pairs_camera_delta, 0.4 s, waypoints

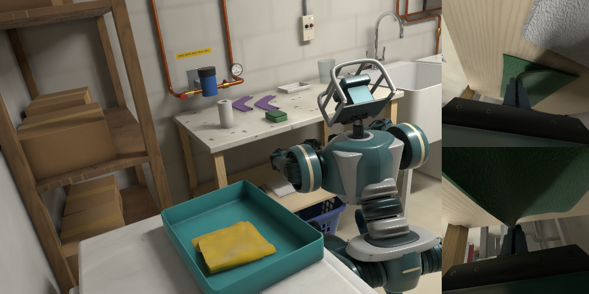R 770 62 1988, 72 45 52, -48 -22 85, 3. L 594 124 1903, 57 65 50, -49 -22 84, 3. Base. Camera 1390, -14 -92 -38

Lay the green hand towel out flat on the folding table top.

R: position x=-22 y=-23 z=-51 rotation rx=+2.9 ry=-0.8 rz=+1.4 grip=+2 | L: position x=-22 y=-23 z=-52 rotation rx=+2.8 ry=-0.5 rz=+1.0 grip=-3 | base forward=-1 left=+0 turn_left=+0.0
